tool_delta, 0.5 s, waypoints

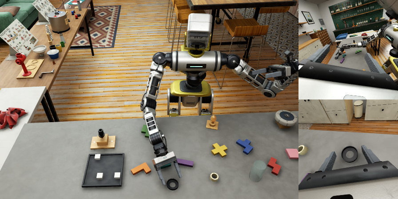R 78 1050 658, 34 57 -75, -91 0 -42, 80. L 542 683 1008, -98 7 -17, -13 43 89, 110. Base. Camera 1088, -2 64 77, 100 3 0

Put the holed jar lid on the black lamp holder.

R488500519500500500492 B500500500
